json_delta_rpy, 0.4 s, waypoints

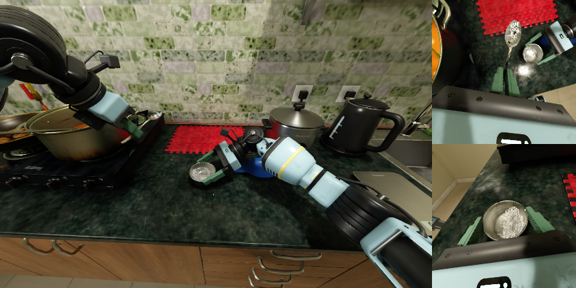R 575 62 41, -29 84 -46, 95 33 -1, 91. L 527 225 225, 45 -16 -88, -44 -90 -6, 7. Camera 219 4 415, 81 3 -58, 4 -100 0

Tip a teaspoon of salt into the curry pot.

{"right": {"position": {"x": 0.1, "y": 0.0, "z": 0.2}, "grip": 0.77}, "left": {"position": {"x": 14.7, "y": 83.4, "z": 33.3}, "rotation": {"roll": -0.8, "pitch": 1.4, "yaw": -7.1}, "grip": 0.04}}
